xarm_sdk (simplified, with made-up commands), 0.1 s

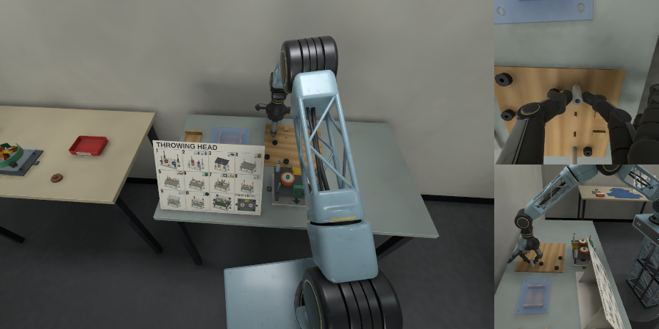R 877 -51 876, 0 1 -100, 96 -27 0, 15, tips 0 -19 177, 30 124 157, 0 19 179, -30 122 159. Base. Camera 15 194 1713, 61 -8 -79, -12 -99 0
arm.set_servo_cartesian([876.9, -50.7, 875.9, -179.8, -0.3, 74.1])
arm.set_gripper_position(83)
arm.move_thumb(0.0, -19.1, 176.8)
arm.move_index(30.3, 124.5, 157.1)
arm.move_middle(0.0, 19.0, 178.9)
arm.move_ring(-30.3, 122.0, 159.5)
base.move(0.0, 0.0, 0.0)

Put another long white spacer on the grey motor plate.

arm.set_servo_cartesian([877.0, -50.7, 882.7, -179.8, -0.3, 74.1])
arm.set_gripper_position(0)
arm.move_thumb(0.0, -13.1, 173.8)
arm.move_index(30.3, 118.5, 162.1)
arm.move_middle(0.0, 9.0, 174.9)
arm.move_ring(-30.3, 121.0, 160.5)
